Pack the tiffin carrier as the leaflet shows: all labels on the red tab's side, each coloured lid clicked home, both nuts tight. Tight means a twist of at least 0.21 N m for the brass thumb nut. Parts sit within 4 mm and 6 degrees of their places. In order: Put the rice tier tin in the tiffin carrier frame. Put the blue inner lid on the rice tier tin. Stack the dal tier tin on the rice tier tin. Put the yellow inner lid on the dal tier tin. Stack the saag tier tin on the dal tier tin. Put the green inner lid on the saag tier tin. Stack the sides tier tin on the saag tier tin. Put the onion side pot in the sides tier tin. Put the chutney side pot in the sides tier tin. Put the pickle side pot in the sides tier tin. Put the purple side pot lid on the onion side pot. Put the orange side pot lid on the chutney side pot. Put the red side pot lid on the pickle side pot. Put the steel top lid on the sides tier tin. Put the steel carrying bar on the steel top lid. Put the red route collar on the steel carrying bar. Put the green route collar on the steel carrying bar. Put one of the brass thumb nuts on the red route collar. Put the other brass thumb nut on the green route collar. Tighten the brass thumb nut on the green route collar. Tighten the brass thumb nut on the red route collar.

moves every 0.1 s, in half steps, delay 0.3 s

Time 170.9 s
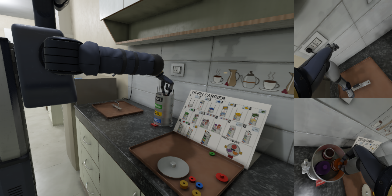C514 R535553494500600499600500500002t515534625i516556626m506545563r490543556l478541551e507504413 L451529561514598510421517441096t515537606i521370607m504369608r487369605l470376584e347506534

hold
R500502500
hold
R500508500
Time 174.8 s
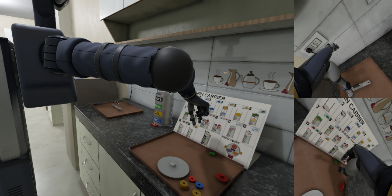C514 R562568410512598487583497556013t515527625i515566626m507543574r490540566l478539559e511505327 L451529561514598510421517441096t515537606i521370607m504369608r487369605l470376584e347506534

R529558411495482497500
R528558413495482497500
R525556418495482497500
R523550425495482497500
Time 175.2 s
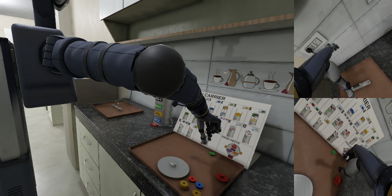C514 R568581391515598485575498566013t515527625i515566626m507543574r490540566l478539559e504506317 L451529561514598510421517441096t515537606i521370607m504369608r487369605l470376584e347506534

R516536448498484499500
R509520473498488499500
R503510489
hold
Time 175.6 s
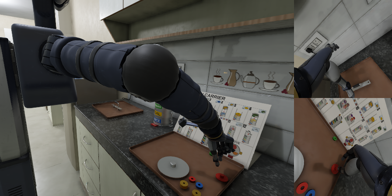C514 R574592374519597484566500575013t515527625i515566626m507543574r490540566l478539559e501507313 L451529561514598510421517441096t515537606i521370607m504369608r487369605l470376584e347506534

R500500500500498500500
hold
hold
hold
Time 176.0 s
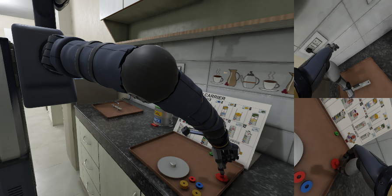C514 R575595370520597484562500579013t515527625i515566626m507543574r490540566l478539559e501507313 L451529561514598510421517441096t515537606i521370607m504369608r487369605l470376584e347506534

R500514500
R501526502
R502530499
R502524499
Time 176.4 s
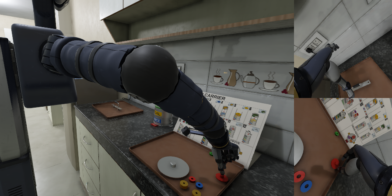C514 R575595370521597484561500579013t515527625i515566626m507543574r490540566l478539559e501507313 L451529561514598510421517441096t515537606i521370607m504369608r487369605l470376584e347506534

R500514500
R500506500
hold
hold
